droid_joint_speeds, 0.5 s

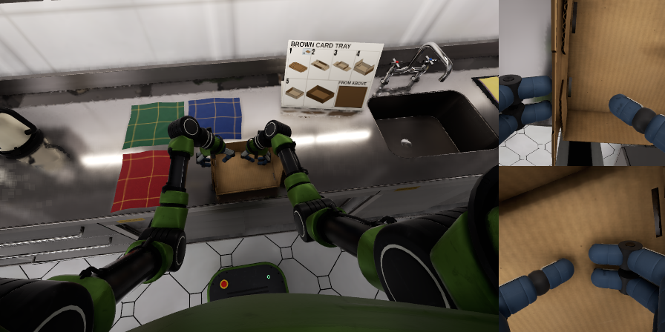R joints -5 18 69 39 -76 102, 589 -113 4, 0 0 -100, -24 -97 0, 12, tips 0 -15 130, 12 14 131, -12 14 130. L joints -11 16 88 40 -93 107, 553 52 100, 0 -1 -100, 0 -100 1, 44, tips 0 31 129, 12 -31 131, -12 -31 130. Torso joints 785. Base. Camera 96 -9 873, 48 -7 -88, -15 -99 0

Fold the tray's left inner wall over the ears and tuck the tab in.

[0.00, 0.00, 0.00, 0.00, 0.00, 0.00, 0.85, 0.000, 0.000, 0.000, 0.000, 0.000, 0.000, 0.000, 0.000, 0.000, -0.01, 0.01, -0.01, 0.00, 0.01, 0.01, 0.66, 0.000, 0.000, 0.000, 0.000, 0.002, -0.002, 0.000, 0.003, -0.001, 0.000, 0.000, 0.000, 0.000]
